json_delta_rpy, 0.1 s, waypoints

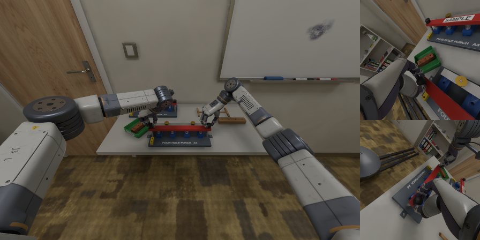R 649 -156 94, 0 0 -100, -24 97 0, 20, tips 15 29 124, 24 64 125, 6 64 125, -10 43 56, -22 42 51. L 649 160 93, 0 0 -100, -43 -90 0, 19, tips 15 -30 124, 24 -63 125, 5 -64 125, -10 -43 56, -22 -41 51. Base. Head 0 38. Camera 136 0 527, 79 0 -62, 0 -100 0

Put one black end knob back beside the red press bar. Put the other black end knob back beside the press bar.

{"right": {"position": {"x": -0.1, "y": 1.7, "z": 0.1}, "rotation": {"roll": 0.0, "pitch": -0.2, "yaw": -27.8}, "grip": 0.04, "thumb": {"thumb_x": 2.5, "thumb_y": 26.9, "thumb_z": -10.5}, "index": {"index_x": -2.0, "index_y": -10.2, "index_z": -3.3}, "middle": {"middle_x": -0.7, "middle_y": -13.2, "middle_z": -5.3}, "ring": {"ring_x": -0.2, "ring_y": -0.7, "ring_z": -0.2}, "little": {"little_x": 0.5, "little_y": -0.4, "little_z": 0.0}}, "left": {"position": {"x": -0.2, "y": 1.3, "z": 0.2}, "rotation": {"roll": 0.1, "pitch": 0.0, "yaw": -27.9}, "grip": 0.03, "thumb": {"thumb_x": 2.7, "thumb_y": -26.8, "thumb_z": -9.9}, "index": {"index_x": -1.8, "index_y": 13.3, "index_z": -4.6}, "middle": {"middle_x": 0.0, "middle_y": 12.3, "middle_z": -4.7}, "ring": {"ring_x": -0.1, "ring_y": -0.2, "ring_z": -0.1}, "little": {"little_x": 0.4, "little_y": 0.0, "little_z": -0.1}}, "base": {"forward": 0.2, "left": 0.1, "turn_left": 0.0}, "head": {"pan": -0.4, "tilt": 0.0}}
